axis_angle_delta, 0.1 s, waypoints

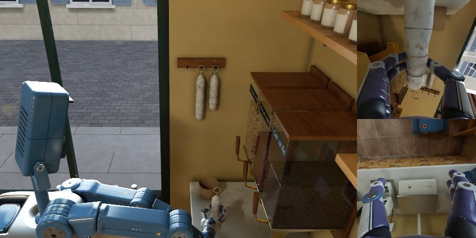R 547 -225 342, 0 0 -100, 0 100 0, 126, tips 0 -75 146, 12 74 147, -12 74 147. L 728 297 142, 29 96 0, -96 29 0, 34, tips 0 25 145, 12 -26 146, -12 -25 146. Camera 539 -838 1236, 1 88 -47, 100 0 1

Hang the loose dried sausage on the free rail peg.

right position: 0.1 0.0 0.0; rotation: 0.09 -1.00 0.00 0.1
left position: 0.1 0.0 0.2; rotation: -0.93 0.16 0.33 0.6; gripper: 1.9; thumb: 0.0 -2.6 -1.1; index: 0.0 2.2 -0.8; middle: 0.0 2.2 -0.7
